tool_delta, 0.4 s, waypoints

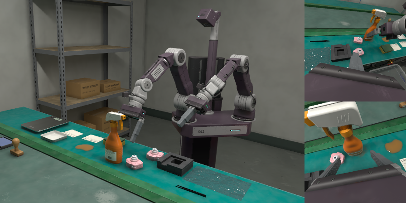R -117 478 1164, -33 81 -49, -82 0 57, 110. L 145 415 1186, -64 64 -42, -55 0 84, 0. Camera 1326, 1 26 97, 100 -4 0

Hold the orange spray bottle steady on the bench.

R500500500500500500500 L535535536481521512501
